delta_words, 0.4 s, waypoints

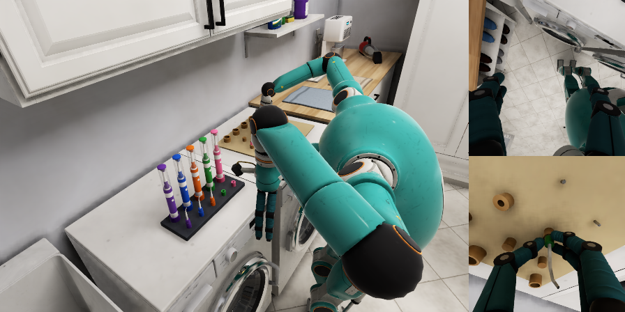R 80 727 1283, -20 98 -3, 20 2 -98, 9, tips 0 -12 146, 12 14 146, -12 14 146. L 48 495 497, 0 100 -1, 26 1 97, 126, tips 0 75 145, 12 -74 147, -12 -74 147. Base. Camera 772, -4 55 83, 100 7 0

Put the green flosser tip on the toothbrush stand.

R right 0 close 9t500506498i500496499m500496499 L right 0 B500500500
